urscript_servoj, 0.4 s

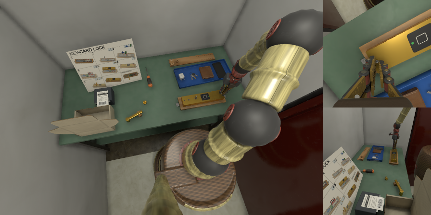R joints 39 20 37 95 0 28 165, 438 -325 75, 0 0 -100, 41 91 0, 7. Torso joints 322. Base. Camera 35 177 939, 38 -6 -92, -17 -99 0
servoj([0.6764, 0.3438, 0.6514, 1.6584, 0.0028, 0.4821, 2.8811])
rq_move(241)
set_torso([0.322])
set_base([0.000, 0.000, 0.0000])

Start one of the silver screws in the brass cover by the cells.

servoj([0.6759, 0.3449, 0.6520, 1.6583, -0.0003, 0.4826, 2.8837])
rq_move(212)
set_base([0.000, 0.000, 0.0001])
